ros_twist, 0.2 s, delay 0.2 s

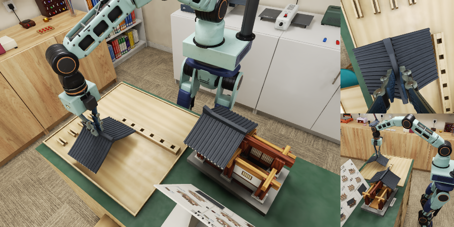R 663 -107 135, 0 0 -100, -100 -3 0, 12. Base. Camera 880 407 691, -54 -43 -72, -57 82 -6

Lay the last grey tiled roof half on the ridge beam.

twist: {linear: {x: -0.035, y: 0.106, z: 0.141}, angular: {x: 0.00, y: -0.02, z: 0.72}}
gripper: {position: 0.000}
cmd_vel: {linear: {x: 0.000, y: 0.000}, angular: {z: 0.00}}
